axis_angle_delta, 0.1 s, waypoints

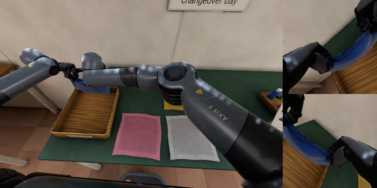R 605 263 165, 0 1 -100, 100 10 0, 0, tips 18 44 120, 25 60 124, 6 60 125, -13 55 121. L 597 442 174, 0 0 -100, -100 5 0, 3, tips 17 -40 122, 25 -59 125, 6 -59 125, -13 -52 121. Base. Head 4 50. Camera 127 6 628, 64 5 -77, 7 -100 0

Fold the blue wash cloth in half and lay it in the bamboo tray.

right position: 0.2 -0.1 0.0; rotation: -0.25 -0.96 -0.11 0.1; thumb: 0.3 2.1 -1.1; index: -0.1 -1.8 -0.7; middle: 0.0 -1.0 -0.5; ring: 0.0 0.1 0.0
left position: 0.2 0.0 0.1; rotation: -0.56 -0.11 0.82 0.3; gripper: 0.0; thumb: 0.4 -2.7 -1.3; index: -0.2 1.9 -0.8; middle: 0.0 1.2 -0.5; ring: 0.0 0.0 0.0
base: 0.0 0.0 0.0
head: 0.1 0.0
